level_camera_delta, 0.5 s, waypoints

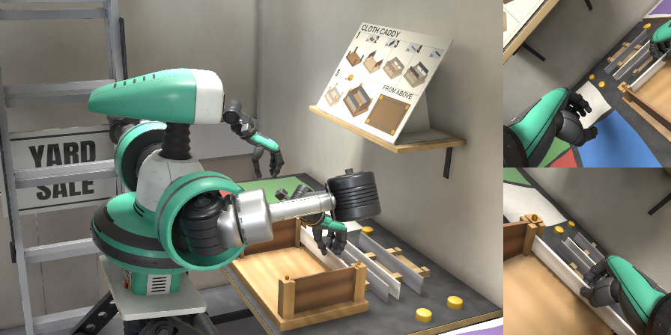R 219 765 1477, 7 99 8, 80 -10 59, 0, tips 15 40 124, 20 56 126, 4 53 125, -13 49 121, -28 51 109. L 57 632 1717, 0 100 0, -97 0 -22, 30, tips 15 -25 125, 21 -70 126, 4 -70 125, -13 -69 121, -28 -72 109. Base. Camera 1660, 1 34 94, 100 -2 0

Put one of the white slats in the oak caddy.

R499513501500500500500t498532483i498473486m500493497r501495498l500500500 L500500500500500500501t500500500i500500500m500500500r500500500l500501500 B500500500
